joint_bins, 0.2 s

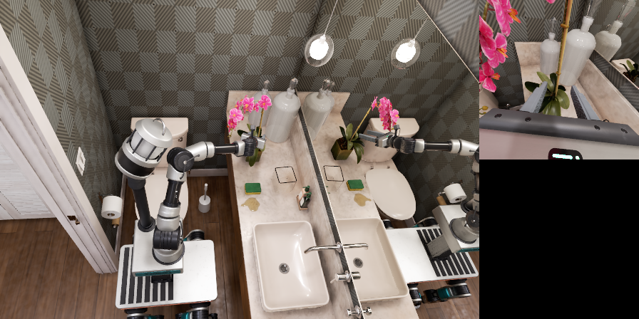R joints -82 42 -62 87 97 45 97, 517 565 314, 39 74 -55, 90 -43 5, 61. Torso joints 208. Camera 96 -607 1745, 17 57 -81, 99 -11 13

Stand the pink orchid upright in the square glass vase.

128 128 128 128 128 128 128 122 128
